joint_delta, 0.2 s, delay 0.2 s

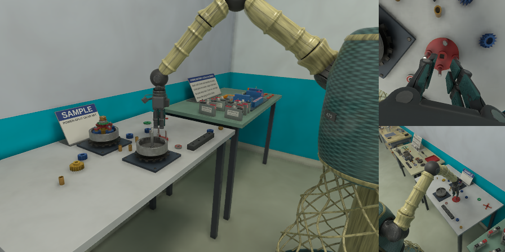R joints 129 12 -5 89 -6 -39 -3, 813 -390 91, 0 -1 -100, -10 -100 1, 31. Torso joints 634. Base. Camera 715 767 483, -4 -94 -33, -100 3 3

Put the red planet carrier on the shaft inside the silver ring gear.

R489511516487473496446500 B500500500
